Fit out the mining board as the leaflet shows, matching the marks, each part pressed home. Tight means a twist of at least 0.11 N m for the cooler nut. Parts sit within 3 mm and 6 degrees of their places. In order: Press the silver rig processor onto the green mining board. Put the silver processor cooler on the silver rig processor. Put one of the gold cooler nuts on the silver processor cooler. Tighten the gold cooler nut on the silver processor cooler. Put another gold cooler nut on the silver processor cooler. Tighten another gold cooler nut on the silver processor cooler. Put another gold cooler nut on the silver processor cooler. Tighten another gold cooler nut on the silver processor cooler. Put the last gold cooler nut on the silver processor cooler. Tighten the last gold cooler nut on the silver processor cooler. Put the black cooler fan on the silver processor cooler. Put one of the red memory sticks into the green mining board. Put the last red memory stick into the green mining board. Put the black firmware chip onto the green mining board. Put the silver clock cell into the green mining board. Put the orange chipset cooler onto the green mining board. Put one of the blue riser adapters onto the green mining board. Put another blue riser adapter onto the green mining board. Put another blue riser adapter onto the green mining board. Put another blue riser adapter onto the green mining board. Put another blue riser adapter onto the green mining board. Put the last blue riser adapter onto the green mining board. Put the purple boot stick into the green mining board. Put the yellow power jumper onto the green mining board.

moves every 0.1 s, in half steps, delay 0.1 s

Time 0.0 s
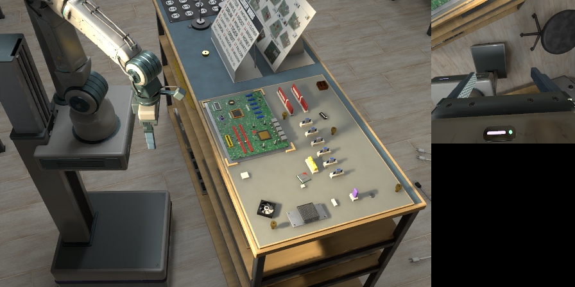C548 R456738475500600500500500400110e388649522

hold
B500500498
B500500493
B500500485
B500500476
B500500468
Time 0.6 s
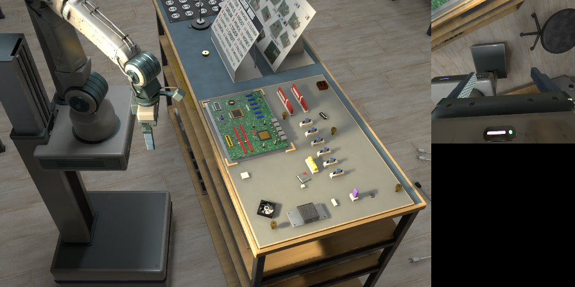C548 R455738473500600500498500400110e388649522

B500500461
R499500499 B500500455
B500500448
B500500442
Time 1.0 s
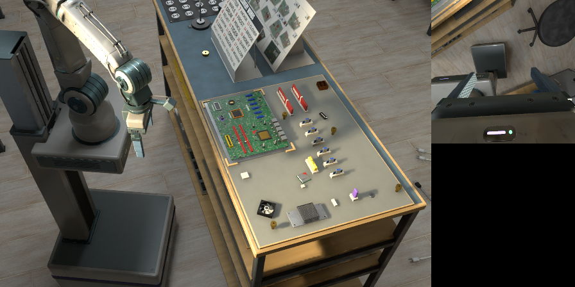C548 R449738466500600499488500401110e387649521

B500500437
B500500432
B500500427
B500500422
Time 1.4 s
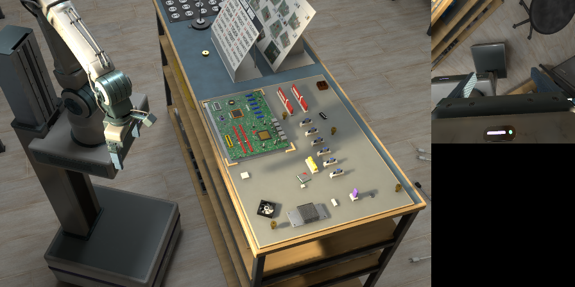C548 R438738455500600499471500404110e387649520

B500500418
B500500415
R499500499 B500500412
B500500411
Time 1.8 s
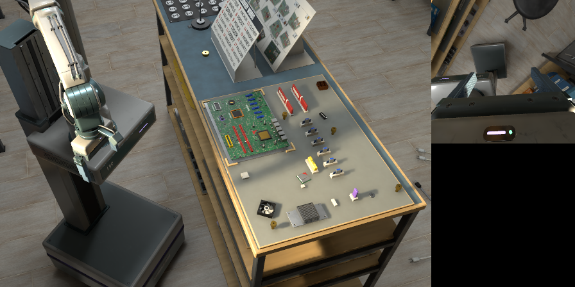C548 R420738444500600499450500413110e386649519

B500500410
B500500410
B500500410
B500500411
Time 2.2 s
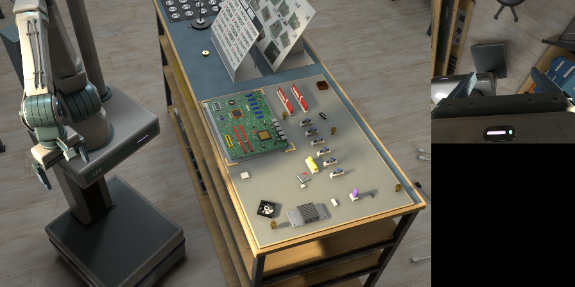C548 R399738437500600499430500429110e384649518

B500500413
B500500416
B500500419
B500500423
